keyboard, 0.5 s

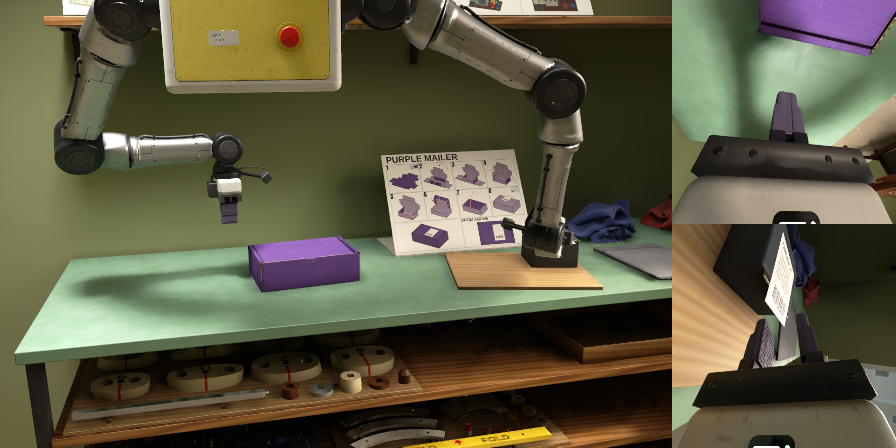R 527 425 1500, 44 28 85, 13 -96 25, 30. L -268 373 1532, 0 100 0, 30 0 -95, 0. Base. Camera 534, 0 25 97, 100 1 0

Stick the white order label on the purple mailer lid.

R> d18 f19 w33 i6 l4
